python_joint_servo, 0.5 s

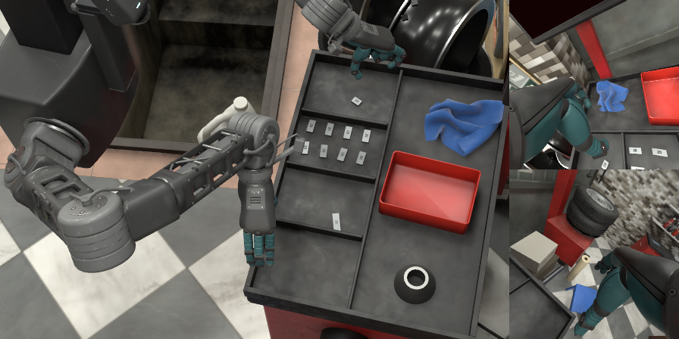R joints 132 31 -126 117 98 -97 147, 454 -196 284, 0 0 -100, 26 -97 0, 96, tips 15 -12 123, 21 106 124, 4 106 125, -13 107 122. L joints 46 53 -42 117 37 -92 73, 559 271 212, 7 -12 -99, -89 -46 0, 39, tips 16 -6 122, 16 -78 109, 6 -43 74, -10 -40 66. Torso joints 336. Base. Camera 751 -812 1755, -21 44 -87, 95 29 -9
right.servo_j([2.310, 0.544, -2.199, 2.047, 1.706, -1.694, 2.561])
right.gripper.move(0.096)
right.move_thumb(0.015, -0.012, 0.123)
right.move_index(0.021, 0.106, 0.124)
right.move_middle(0.004, 0.106, 0.125)
right.move_ring(-0.013, 0.107, 0.122)
left.servo_j([0.804, 0.934, -0.734, 2.040, 0.652, -1.599, 1.279])
left.gripper.move(0.039)
left.move_thumb(0.016, -0.006, 0.122)
left.move_index(0.016, -0.078, 0.109)
left.move_middle(0.006, -0.043, 0.074)
left.move_ring(-0.010, -0.040, 0.066)
torso.move(0.336)
base.move(0.000, 0.000, 0.000)

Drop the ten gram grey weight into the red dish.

right.servo_j([2.311, 0.543, -2.198, 2.046, 1.707, -1.696, 2.560])
left.servo_j([0.488, 1.063, -0.667, 2.159, 0.469, -1.351, 1.745])
left.gripper.move(0.020)
left.move_thumb(0.016, -0.020, 0.108)
left.move_index(0.017, -0.068, 0.108)
left.move_ring(-0.010, -0.040, 0.067)
torso.move(0.335)
